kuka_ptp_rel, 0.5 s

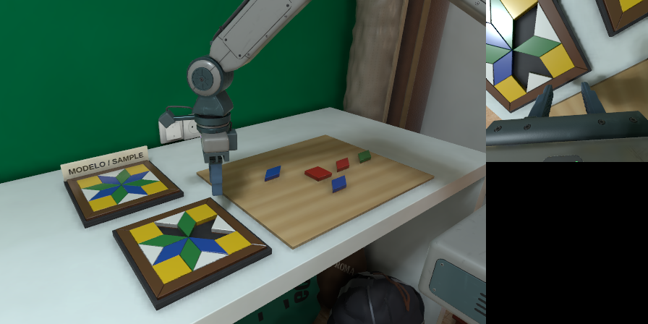R joints -26 50 8 85 -9 46 -27, 564 304 77, 0 -1 -100, 91 -42 0, 45. Torso joints 480. Base. Camera 13 617 418, 75 -52 -42, -57 -82 0

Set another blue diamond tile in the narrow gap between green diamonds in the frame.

PTP_REL {A1 17.46, A2 -1.46, A3 5.55, A4 4.37, A5 -5.97, A6 -1.66, A7 -29.62}
